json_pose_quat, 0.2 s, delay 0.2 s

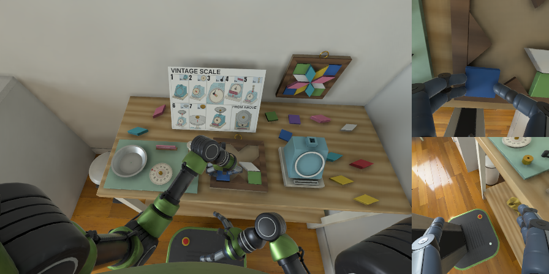R 152 -12 851, 18 64 -75, 95 -30 -2, 126, tips 0 -75 146, 12 74 147, -12 74 147. L 391 -46 843, 1 -2 -100, 0 -100 2, 41, tips 0 29 129, 12 -29 131, -12 -29 131. Base. Camera 99 4 1621, 51 4 -86, 7 -100 0
{"right": {"position": [0.152, -0.012, 0.851], "rotation": [0.218, -0.755, -0.552, -0.279], "gripper": 0.126, "thumb": [0.000, -0.075, 0.146], "index": [0.012, 0.074, 0.147], "middle": [-0.012, 0.074, 0.147]}, "left": {"position": [0.391, -0.046, 0.843], "rotation": [0.008, 1.000, 0.001, 0.003], "gripper": 0.041, "thumb": [0.000, 0.029, 0.129], "index": [0.012, -0.029, 0.131], "middle": [-0.012, -0.029, 0.131]}, "base": [0.000, 0.000, 0.000]}

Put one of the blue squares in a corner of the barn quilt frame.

{"left": {"position": [0.389, -0.046, 0.841], "rotation": [0.009, 1.000, -0.002, 0.001], "gripper": 0.027, "thumb": [0.000, 0.019, 0.125], "index": [0.012, -0.020, 0.128], "middle": [-0.012, -0.022, 0.128]}}
